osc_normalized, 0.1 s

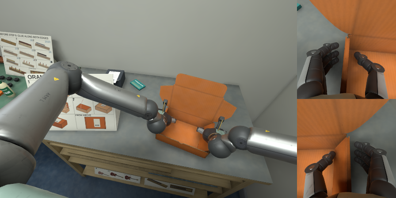R 572 -193 39, 71 -10 -70, -14 -99 0, 48, tips 0 -38 144, 23 28 147, 0 28 147, -23 28 146. L 614 40 38, 71 -10 -70, -15 -99 -2, 39, tips 0 29 145, 23 -28 147, 0 -28 146, -23 -28 147. Base. Camera 133 18 685, 66 16 -73, 24 -97 0

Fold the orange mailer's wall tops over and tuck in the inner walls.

[0.000, 0.000, 0.000, 0.000, 0.000, 0.000, 0.31, 0.000, 0.009, 0.001, 0.000, 0.000, 0.000, 0.000, 0.000, 0.000, 0.000, 0.000, 0.000, 0.000, 0.000, 0.000, 0.000, 0.000, 0.000, 0.37, 0.000, 0.000, 0.000, 0.000, 0.000, 0.000, 0.000, 0.000, 0.000, 0.000, 0.000, 0.000, 0.000, 0.000, 0.000]
